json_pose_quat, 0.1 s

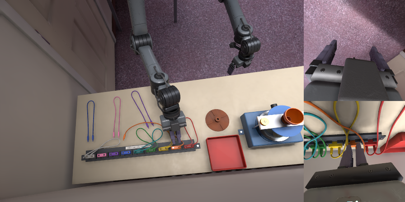R 675 -395 831, 62 -20 -76, 23 97 -6, 14. L 445 131 630, 0 0 -100, 0 -100 0, 94. Base. Camera 791 -454 1638, -37 5 -93, 43 89 -12
{"right": {"position": [0.675, -0.395, 0.831], "rotation": [0.339, 0.097, 0.933, -0.070], "gripper": 0.014}, "left": {"position": [0.445, 0.131, 0.630], "rotation": [0.000, -1.000, 0.000, 0.000], "gripper": 0.094}, "base": [0.000, 0.000, 0.000]}

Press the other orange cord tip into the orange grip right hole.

{"right": {"position": [0.642, -0.417, 0.842], "rotation": [0.326, -0.051, 0.933, -0.142]}, "left": {"position": [0.445, 0.130, 0.629]}}
